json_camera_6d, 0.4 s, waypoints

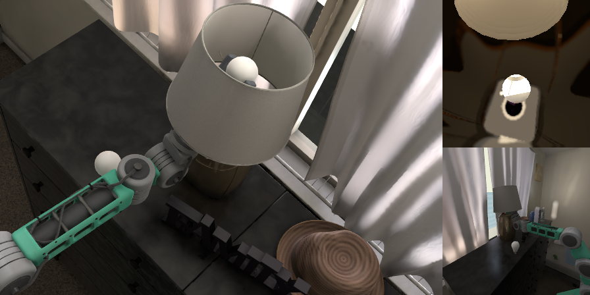R 32 -135 1085, 56 -65 -50, -45 -75 48, 58. Camera 1271, 16 -48 -87
{"arm": {"position": [0.032, -0.135, 1.085], "rotation": [0.693, 0.041, 0.720, -0.451, -0.755, 0.477], "gripper": 0.058}}

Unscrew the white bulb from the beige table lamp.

{"arm": {"position": [0.032, -0.134, 1.084], "rotation": [0.522, -0.209, 0.827, -0.747, -0.581, 0.324], "gripper": 0.056}}
